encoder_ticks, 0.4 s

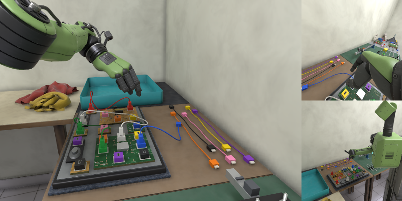R joints -20 50 123 -112 143, 311 -488 192, 32 -31 -90, -52 -85 11, 16, tips 15 26 124, 15 69 125, 7 44 74, -10 41 66. Torso joints 812. Base. Camera -211 -746 359, 88 34 -32, 36 -93 -1
1819,2619,3442,768,3671,16,15,26,124,15,69,125,7,44,74,-10,41,66,812,0,0,2048

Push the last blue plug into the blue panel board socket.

1817,2620,3442,769,3672,16,15,25,125,15,68,125,6,44,74,-10,41,66,812,0,0,2125
